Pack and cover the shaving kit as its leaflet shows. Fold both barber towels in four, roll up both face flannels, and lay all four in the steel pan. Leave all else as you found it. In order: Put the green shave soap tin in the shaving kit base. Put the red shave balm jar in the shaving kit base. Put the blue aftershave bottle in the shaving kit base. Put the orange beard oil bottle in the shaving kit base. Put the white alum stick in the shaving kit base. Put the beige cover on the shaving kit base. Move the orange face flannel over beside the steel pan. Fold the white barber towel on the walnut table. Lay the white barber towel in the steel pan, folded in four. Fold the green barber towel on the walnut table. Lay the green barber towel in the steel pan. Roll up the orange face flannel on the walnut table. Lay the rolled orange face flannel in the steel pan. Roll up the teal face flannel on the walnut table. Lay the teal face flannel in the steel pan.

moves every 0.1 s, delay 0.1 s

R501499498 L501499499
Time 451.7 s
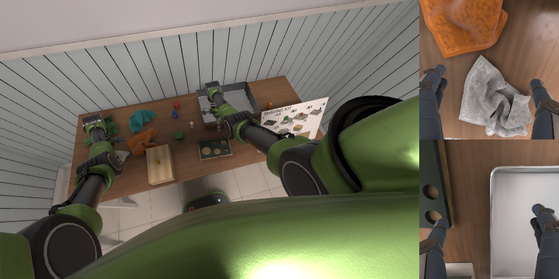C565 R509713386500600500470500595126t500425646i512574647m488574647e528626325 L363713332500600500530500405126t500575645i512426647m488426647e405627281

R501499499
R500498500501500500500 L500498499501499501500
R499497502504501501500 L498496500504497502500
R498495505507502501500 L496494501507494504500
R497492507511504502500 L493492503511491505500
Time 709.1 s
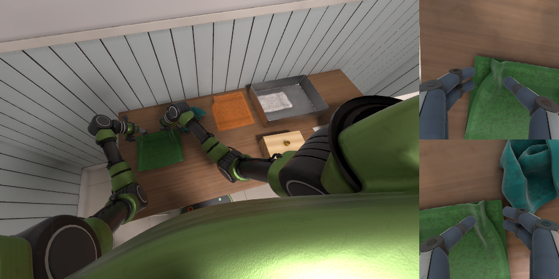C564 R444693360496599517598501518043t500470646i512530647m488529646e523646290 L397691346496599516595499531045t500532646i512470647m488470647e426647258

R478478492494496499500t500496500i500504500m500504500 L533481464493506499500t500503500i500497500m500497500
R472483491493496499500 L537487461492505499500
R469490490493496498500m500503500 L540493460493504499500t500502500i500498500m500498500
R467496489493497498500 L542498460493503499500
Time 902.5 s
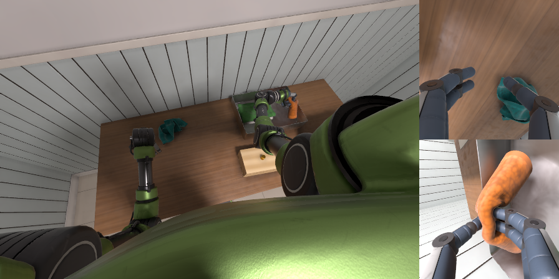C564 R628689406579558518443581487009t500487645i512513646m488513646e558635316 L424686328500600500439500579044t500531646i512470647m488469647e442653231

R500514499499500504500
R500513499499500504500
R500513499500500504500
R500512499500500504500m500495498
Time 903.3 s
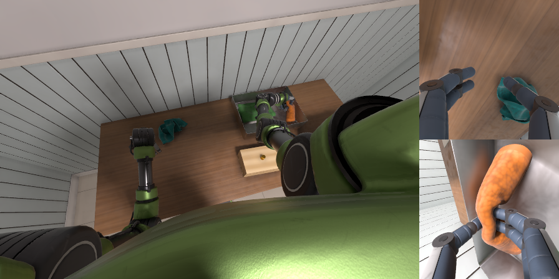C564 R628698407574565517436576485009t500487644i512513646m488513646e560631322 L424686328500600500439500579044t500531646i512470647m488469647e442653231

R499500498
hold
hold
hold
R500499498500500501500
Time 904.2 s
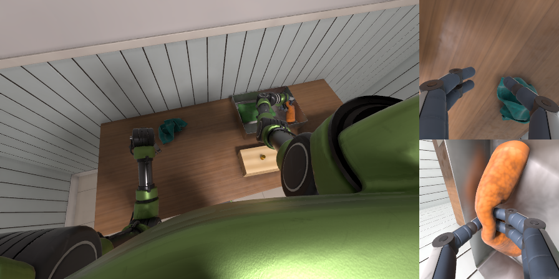C564 R628699407570570516432572484009t500488644i512513646m488513646e560631321 L424686328500600500439500579044t500531646i512470647m488469647e442653231

R501506499498500511500
R501505499498500512500
R501505499498500512500
R501505499497500512500
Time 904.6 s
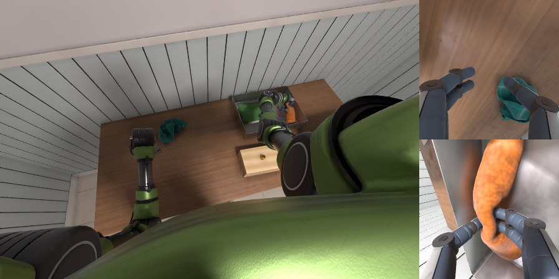C564 R629702407562577514425564483008t500488644i512513646m488513646e561632320 L424686328500600500439500579044t500531646i512470647m488469647e442653231

R501506499497500512500
R501506500497499512500
R500506499498499512500
R500506499498500512500
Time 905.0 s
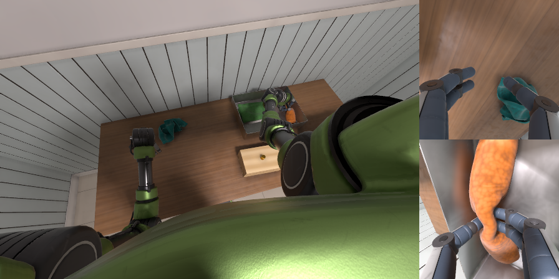C564 R629705407550586511417552481008t500488644i512514646m488514646e564631321 L424686328500600500439500579044t500531646i512470647m488469647e442653231

R500506499498500512500
R500506499497500511500
R500505499498500511500
R500504499498500509500
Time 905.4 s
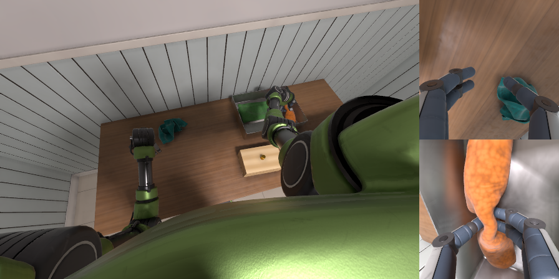C564 R629707407541591509411542480008t500488644i512514646m488514646e566630322 L424686328500600500439500579044t500531646i512470647m488469647e442653231

R500503498499500507500
R499501499499500505500
R499500499
hold
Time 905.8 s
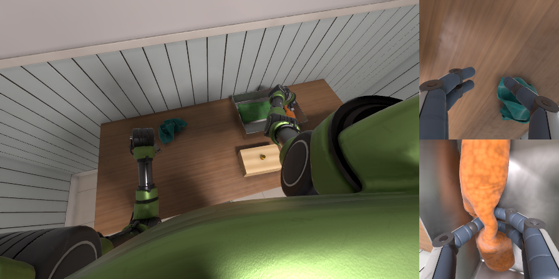C564 R629708407534594508408534479008t500488644i512514646m488514646e568628324 L424686328500600500439500579044t500531646i512470647m488469647e442653231

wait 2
R499498498
R499497498500500501500t500504499i500496499m500496499
R498497498t500499500i500500499m500499499
R498497498499500502500t500493501i500504500m500504500
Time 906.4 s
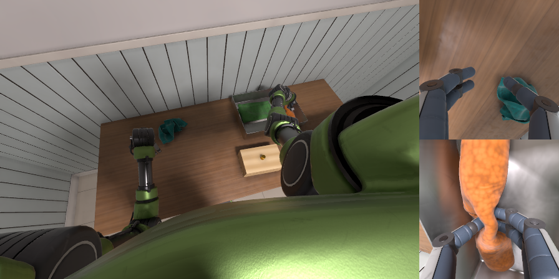C564 R629708407533594508408533479009t500488644i512514647m488514646e568628323 L424686328500600500439500579044t500531646i512470647m488469647e442653231

R498497498t500491502i500506500m500506500
R498496498499500502500t500492501
R498496498500500502500t500491501i500506500m500506500
R498496498500500502500t500494500i500504500
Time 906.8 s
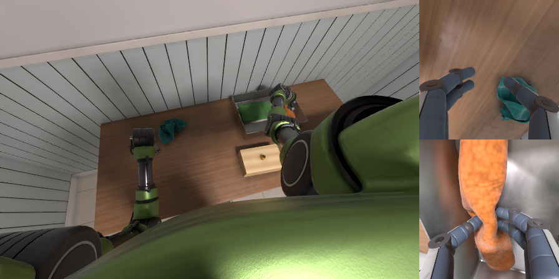C564 R628708407531595507407531479023t500479645i512520647m488520646e568628323 L424686328500600500439500579044t500531646i512470647m488469647e442653231

R498496498500500502500i500504500m500504500
R498495499t500497500i500504500m500504500
R498495498500500501500t500497500i500504500m500504500
R498495498500500502500t500496500i500504500m500504500
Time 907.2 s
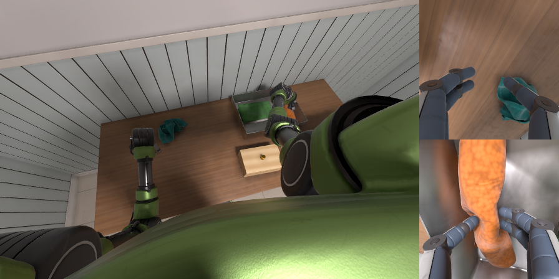C564 R628707407529595507407530479033t500474645i512525647m488525646e568629322 L424686328500600500439500579044t500531646i512470647m488469647e442653231

Ri500504500m500504500
R498494498500500502500t500497500i500504500m500504500
R498489498499500502500
R498482498499500502500t500497500i500502500m500502500
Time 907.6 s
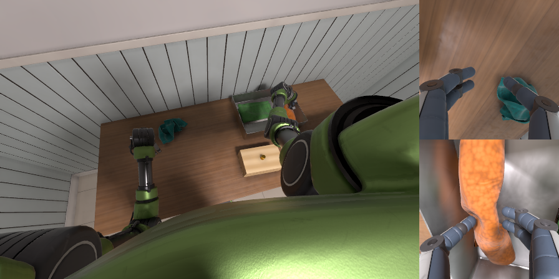C564 R627706407527596506406528479041t500470646i512529647m488528647e568629322 L424686328500600500439500579044t500531646i512470647m488469647e442653231

R498477498499500503500t500498500
R497474498499500503500i500501500m500501500
R496471498499500504500
R495469498499500505500
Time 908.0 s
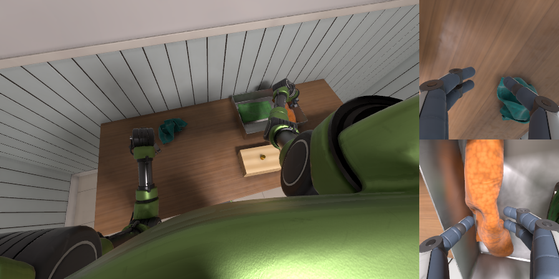C564 R627699406524597505406525478045t500468646i512530647m488530647e568631320 L424686328500600500439500579044t500531646i512470647m488469647e442653231

R494468497499500506500
R494467497499500506500
R493467497498500506500
R494468498498500506500
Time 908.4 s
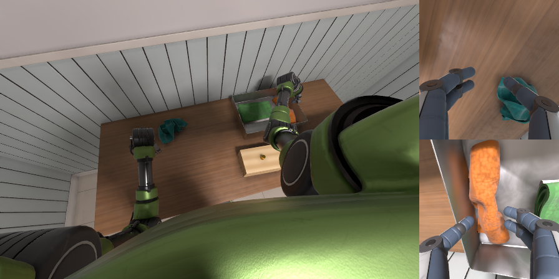C564 R625690406518598504404519478045t500468646i512531647m488531647e568632318 L424686328500600500439500579044t500531646i512470647m488469647e442653231

R495476498
hold
hold
hold
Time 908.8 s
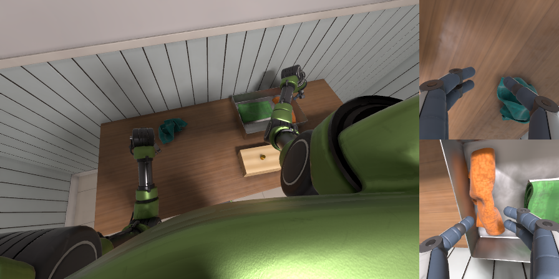C564 R624683406514599503403514478045t500468646i512531647m488531647e568631319 L424686328500600500439500579044t500531646i512470647m488469647e442653231

hold
R499498499
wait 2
R501507499501500498500
R503517499501500496500
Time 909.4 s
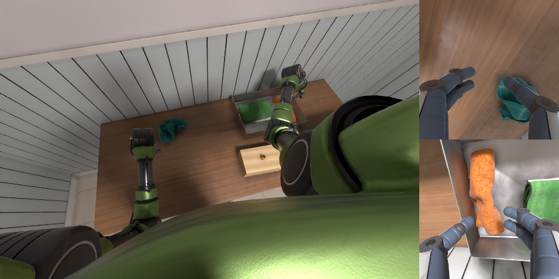C564 R623683406514599503403514478045t500468646i512531647m488531647e568631319 L424686328500600500439500579044t500531646i512470647m488469647e442653231

R504524499501500495500
R505527500502500494500
R505528500502499494500
R505528500502499494500
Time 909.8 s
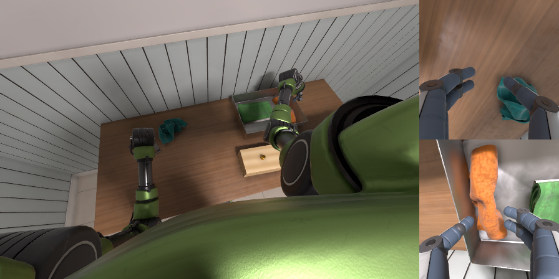C564 R625689406518598504404519478045t500468646i512531647m488531647e568631319 L424686328500600500439500579044t500531646i512470647m488469647e442653231

R504528500502500494500
R503527500502500494500t500501500i500499500m500499500
R503527499501500495500
R503525499501500495500
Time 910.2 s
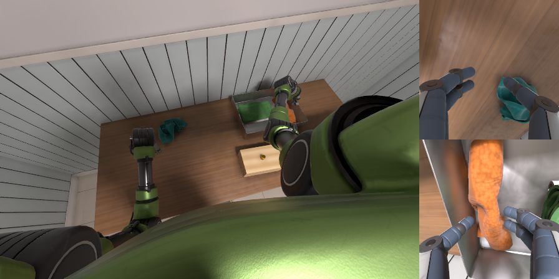C564 R627698407524597505406525479045t500468646i512531647m488531647e568631320 L424686328500600500439500579044t500531646i512470647m488469647e442653231

R502521499t500504499i500497499m500497499
R501516499t500502500i500498500m500498500
R500513499t500503500i500497500m500498500
R500510499t500499500i500501500m500501500
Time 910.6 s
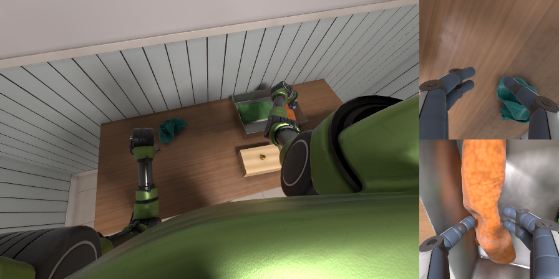C564 R628706407528596506407529479040t500471645i512528646m488528646e568628323 L424686328500600500439500579044t500531646i512470647m488469647e442653231

R500507499t500500501i500499500m500500501
Rt500499500i500501500
Ri500499500m500499500
Rt500501500i500500501
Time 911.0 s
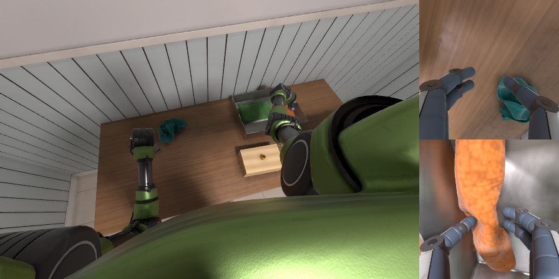C564 R628709407529596506407529479041t500471646i512528646m488529647e569627324 L424686328500600500439500579044t500531646i512470647m488469647e442653231

Rt500504499i500497500m500497499
Rt500502500i500498500m500498500
Rt500503499i500497499m500497499
Rt500502500i500497500m500497500
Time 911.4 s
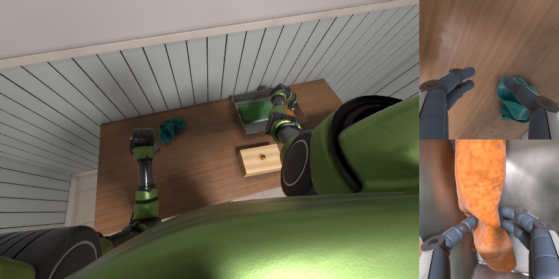C564 R628709407529596506407529479034t500474645i512525646m488525646e569627324 L424686328500600500439500579044t500531646i512470647m488469647e442653231

Ri500498500m500499500
Rt500505499i500496499m500497499
Rt500508498i500493498m500494499
Rt500508498
Ri500495499m500495499
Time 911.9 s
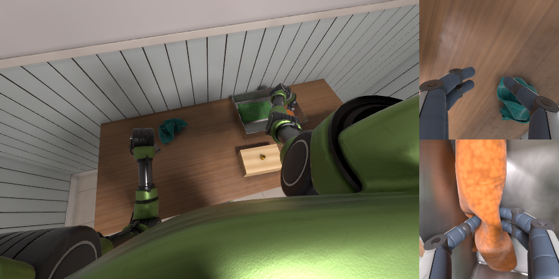C564 R628709407529596506407529479024t500479644i512521645m488522645e569627324 L424686328500600500439500579044t500531646i512470647m488469647e442653231

Rt500504500i500496500m500496500
Rt500504500i500496500m500496500
hold
Rt500504499i500496499m500496499
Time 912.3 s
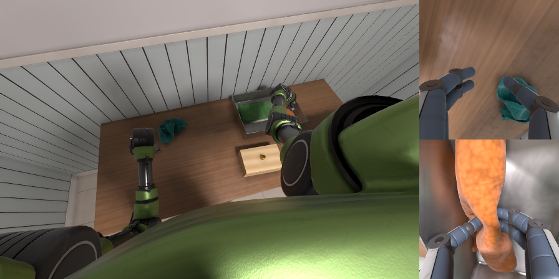C564 R628709407528596506407529479014t500485644i512515645m488516645e569627324 L424686328500600500439500579044t500531646i512470647m488469647e442653231

Rt500504499i500496499m500496499
Rt500504499
Rt500504499
Ri500497500m500497500
R499499498t500504499
Ri500496500
Rt500505499i500496499m500496499
Ri500496499
Ri500496499m500496499
Rt500505498i500495499
Rm500496499
Rt500506498
R500497499m500495499
R499496499
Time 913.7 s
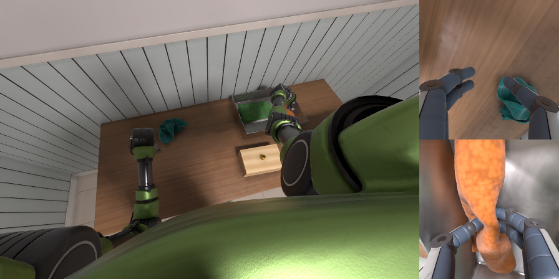C564 R628709407528596506407529479011t500486644i512513646m488514646e569627324 L424686328500600500439500579044t500531646i512470647m488469647e442653231

R499491499500500501500
R497487498
R496481497500500502500
R495477497500500503500
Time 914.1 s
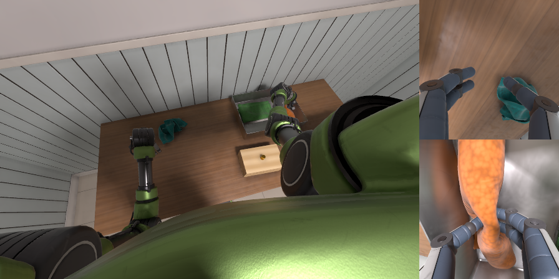C564 R627706407527596506406528479011t500486644i512514646m488514646e568629322 L424686328500600500439500579044t500531646i512470647m488469647e441653231

R495473497499500503500
R494470497499500504500
R492465497499500504500i500495498
R490459497499500505500
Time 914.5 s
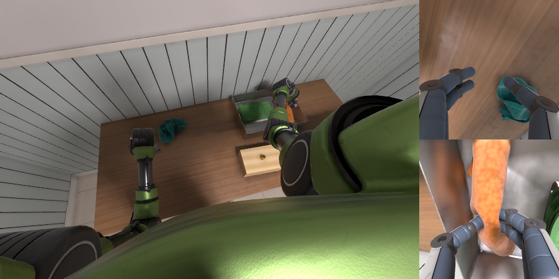C564 R626698406524597505405524479010t500486644i512514646m488514646e567632319 L424686328500600500439500579044t500531646i512470647m488469647e442653231

R488453496499500506500
R486448495498500507500
R482447494498500507500
R478449493498499507500
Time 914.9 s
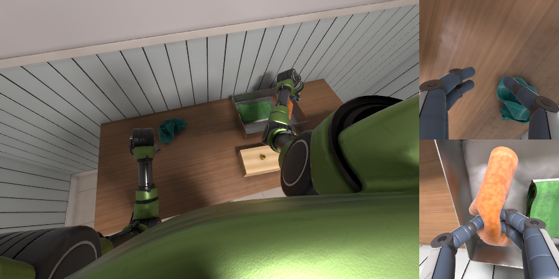C564 R622685405518598504404519479010t500486644i512514646m488514646e566633317 L424686328500600500439500579044t500531646i512470647m488469647e442653231

R472453492498499507500
R467456491498500506500
R462460490498500506500
R458463489499500506500
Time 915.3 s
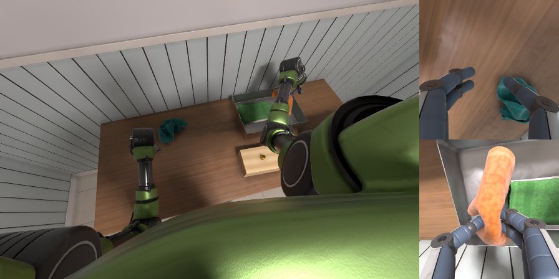C564 R612669403511599503403511478010t500486644i512514646m488514646e564634317 L424686328500600500439500579044t500531646i512470647m488469647e441653231

R456468486499498505500
R454473484498496504500
R453482480498493504500
R451489477498491503500
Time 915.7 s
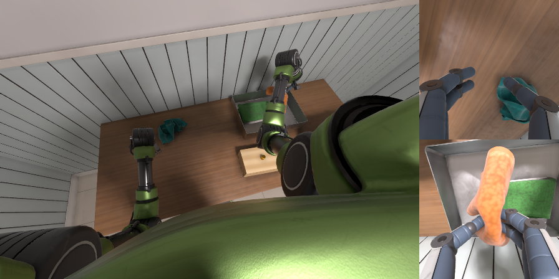C564 R600661399507600502403507475010t500487644i512514646m488514646e561636315 L424686328500600500439500579044t500531646i512470647m488469647e442653231

R450495475499490502500
R450498473499489502500
R449500472499488502500
R449500472499487502500
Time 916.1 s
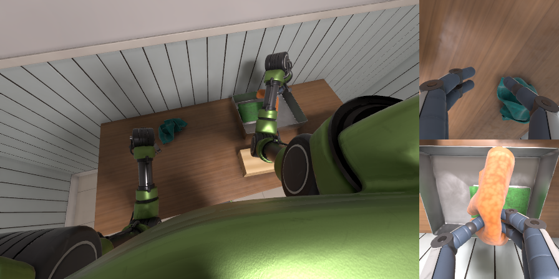C564 R583659391504600501407504463010t500487644i512514646m488514646e553642307 L424686328500600500439500579044t500531646i512470647m488469647e442653231

R449501472499487501500
R449501472499487501500
R449501472499487501500
R449501472499487502500
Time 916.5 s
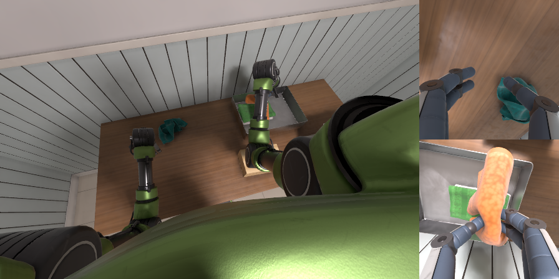C564 R567660383503600501413503451010t500487644i512514646m488514646e548646298 L424686329500600500439500579044t500531646i512470647m488469647e442653232

R450500473499488502500
R450501473499488502500 L500500498
R450501472499487502500 L500500497500501500500
R451501471499486502500 L500500496t500501500i500498500
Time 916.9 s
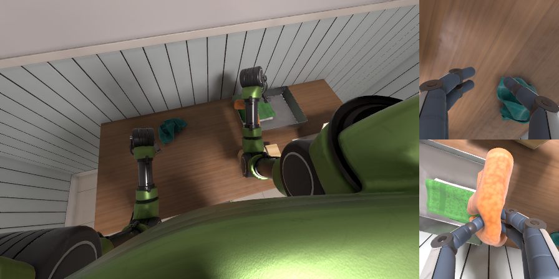C564 R553660376501600501419502441010t500487644i512514646m488514646e545648292 L424686329500600500439500579044t500531646i512470647m488469647e442653232

R453502470498485502500 L500501494500502500500
R456503468498484502500 L500501492500503500500t500502500m500499500
R458504466497483502500 L500502490500504500500
R460505464497481502500 L501502488500505500500t500502500i500499500m500498500
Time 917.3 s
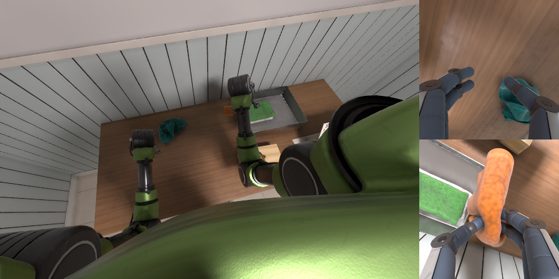C564 R536661366500600499432499427010t500487644i512514646m488514646e542651282 L424686327500600500442500581047t500533646i512469647m488469647e442653229

R461505464496480502500 L501502488500505500500
R462505464496480502500 L501502488500505500500t500502500i500498500
R462505464496480503500 L500503488500505500500
R462506463496480503500 L500502488501505500500m500498500
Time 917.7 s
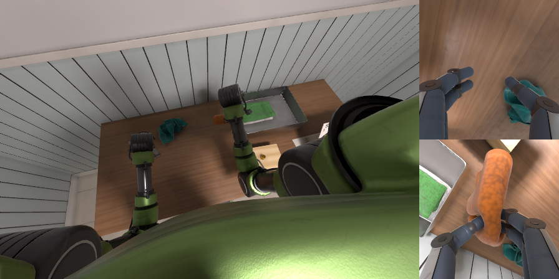C564 R524663355499600495449495414010t500487644i512514646m488514646e543652275 L424687323500600499446500584050t500534646i512467647m488468647e442653225

R462506463496480503500 L500502488501505500500
R463506463496480502500 L501502488500505500500t500501500i500498500
R463506463496480502500 L501503488500505500500
R463506464496480502500 L501502488500505500500t500502500m500498500
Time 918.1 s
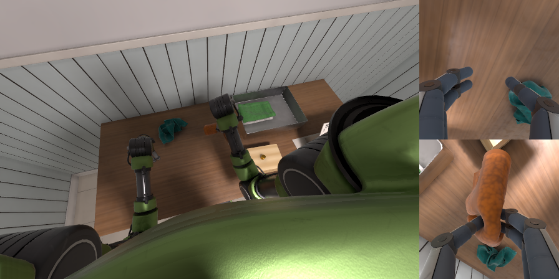C564 R514665345498600491466491406010t500487644i512514646m488514646e544653270 L424688320500600500450500587052t500535646i512466647m488466647e443653222

R463507464495480502500 L500503488500505500500
R463509464494480502500 L500502488500505500500t500502500i500498500
R463512463493481501500 L501503488500505500500
R463514463493481501500 L501503488500504500500m500498500
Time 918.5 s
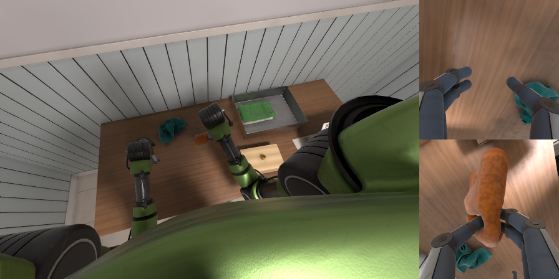C564 R502667334499599486487486402010t500487644i512514646m488513646e545653266 L424689317500600500455500589055t500537646i512465647m488465647e444653218

R464516463493481500500 L501502488500504500500t500501500
R464516463492481500500 L501502488500505500500t500502500i500498500
R465517463492481500500 L500502488500505500500
R466516464492481500500 L501502489500505500500m500499500
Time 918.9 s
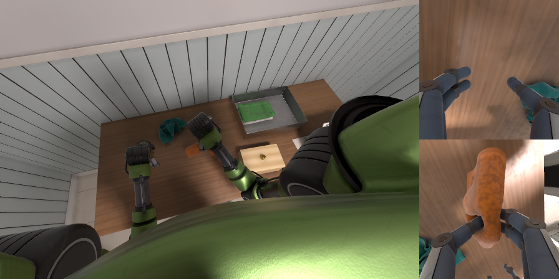C564 R489673321504597477510477403009t500487644i512514646m488513646e545653265 L424690313500600500460500592058t500538646i512463647m488463647e445652213

R469515467493483500500 L501502489500504500500
R473512471494486501500 L501502490500504500500
R480509478495490501500
R487506485497493501500 L501501495
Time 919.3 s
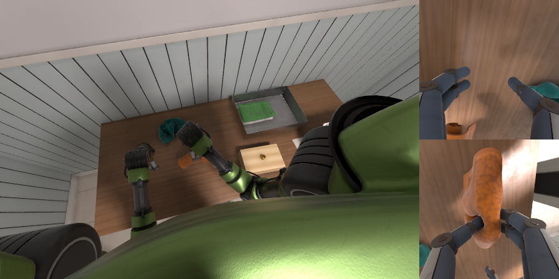C564 R481677313508596472524471407009t500487644i512514646m488513646e544653265 L425691310500600500464500593059t500539646i512462647m488463647e445651211

hold
hold
hold
L500499499
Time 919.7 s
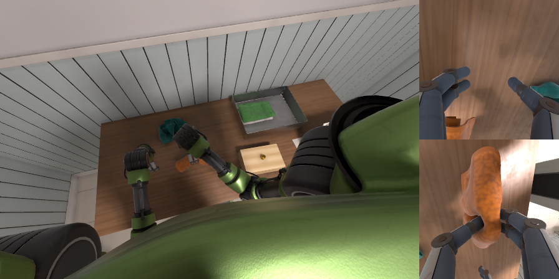C564 R478678310509595471529469409009t500487644i512514646m488513646e544653266 L425691310500600500465500594059t500539646i512462647m488463647e446651210

hold
hold
hold
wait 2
R502500500
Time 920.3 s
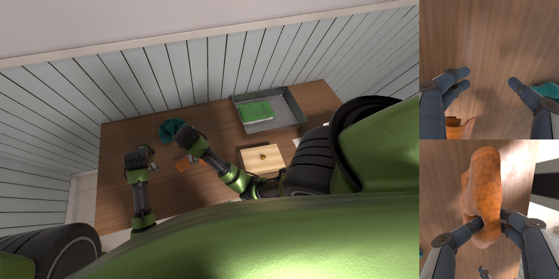C564 R478678310509595471528469409009t500487644i512514646m488513646e544653266 L424691310500600500465500594059t500539646i512462647m488463647e446651210

hold
hold
hold
hold
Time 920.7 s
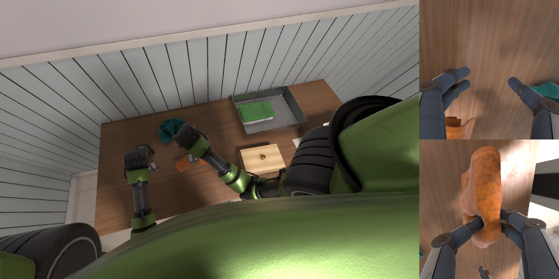C564 R478679310509595471528469409009t500487644i512514646m488513646e544653265 L424691310500600500465500594059t500539646i512462647m488463647e446651210

hold
R500499500
R499500503501500500500
R497500510503500501500 L501500500
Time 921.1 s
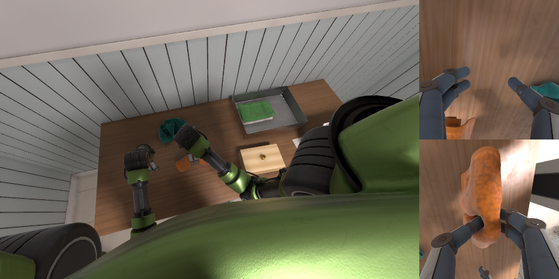C564 R478679311509595471528470409009t500487644i512514646m488513646e544653266 L424691310500600500465500594059t500539646i512462647m488463647e446651210

R495501517505500502500 L501500501t500501500m500499500
R492502525508499503500 L500501503
R490503531509499503500 L500501504500501500500
R489504535511500503500 L500501504
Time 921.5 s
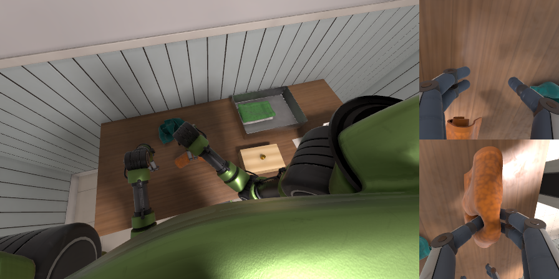C564 R476679316507597476529475408009t500487644i512514646m488513646e543653267 L424691310500600500465500594060t500539646i512462647m488462647e446651210

R489504537511500503500 L500501504i500499500m500499500
R489504537512500504500 L500501504
R489504537512500504500 L500500504
R490505535511500504500 L501500504
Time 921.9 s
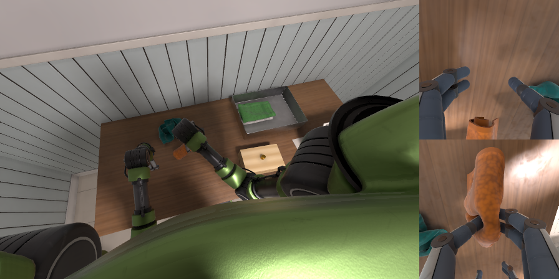C564 R472681330504599489530488405009t500487644i512513646m488513646e539653269 L424692312500600500466500594061t500539646i512462647m488462647e445652212

R490506532510500503500t500506498 L501501503
R492509525508500503500 L501501503
R494512518506500502500 L500501503500501500500t500501500i500499500m500499500
R497516510i500495499 L500501504
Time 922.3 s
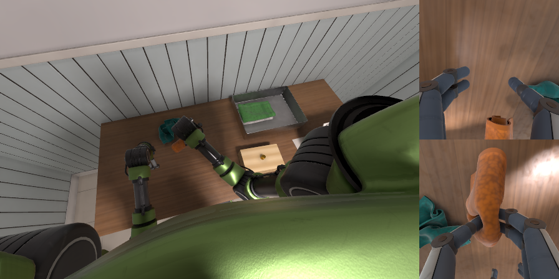C564 R469684339501600498530498405009t500486644i512513645m488513646e538652271 L424692313500600500466500594061t500540646i512462647m488462647e445652213

R499517504503500501500 L500501504
R501519500 L500501504
R502518497m500496499 L500501504i500499500
R502518495 L500501504
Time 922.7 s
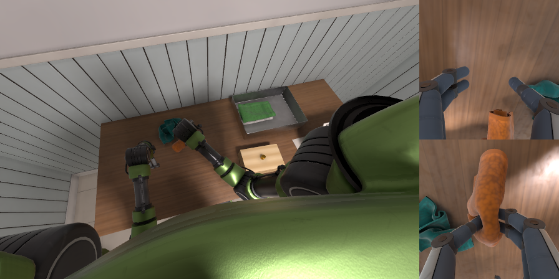C564 R469689340500600500530500405009t500486644i512513646m488513646e539653270 L424692315500600499466500594062t500540646i512461647m488461647e445652214

R502517494 L500501504
R502517494 L500501504501501500500
R503517493 L500501504t500501500m500499500
R503516493 L500501504
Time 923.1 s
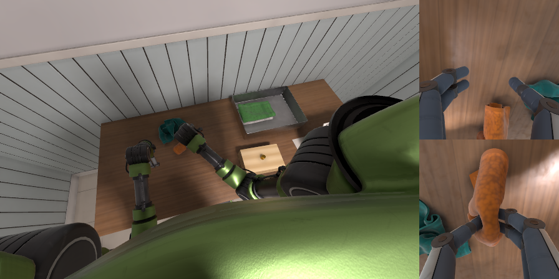C564 R469695338500600500530500405009t500486644i512513646m488513646e541653268 L424693316500600500467500594062t500540646i512461647m488461647e445652216

R503516493 L500500504
R502515494 L500500504
R502515494 L500501504t500501500i500499500m500499500
R502515493 L500501504
